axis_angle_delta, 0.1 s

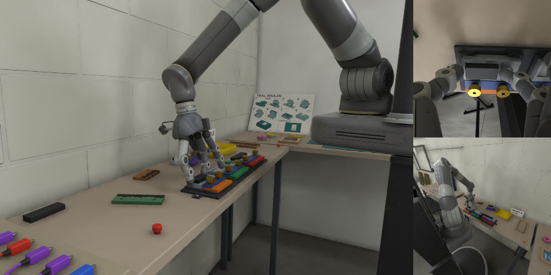R 396 384 849, -19 -5 -98, 21 -98 1, 55, tips 0 -41 176, 30 100 173, 0 37 177, -30 101 174. Base. Camera -129 963 1085, 64 -75 -17, -76 -65 1

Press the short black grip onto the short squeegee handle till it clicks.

position: 0.0 0.0 -0.1; rotation: 0.92 0.36 0.12 0.1; gripper: 6.0; thumb: 0.0 -0.1 0.0; index: 0.0 0.0 0.0; middle: 0.0 0.4 0.1; ring: 0.0 0.0 0.0
base: 0.0 0.0 0.0
